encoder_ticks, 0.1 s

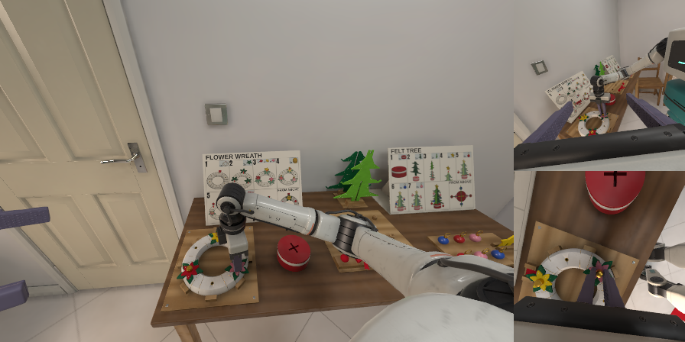R joints 46 35 -49 100 -124 105 156, 459 -205 829, 0 0 -100, -94 33 0, 17. L joints 42 36 -9 107 -68 86 -38, 437 97 1164, 3 -96 -28, -100 -2 -3, 128. Torso joints 370. Base. Head -36 30. Camera 143 -53 1364, 70 -51 -50, -59 -81 0
2567,2449,1490,3182,641,3240,3823,17,2531,2452,1951,3260,1271,3023,1617,128,370,0,0,2048,1639,2390

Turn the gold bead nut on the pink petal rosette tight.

2568,2449,1489,3182,642,3239,3819,32,2531,2452,1951,3260,1271,3023,1617,128,370,0,0,2048,1640,2391
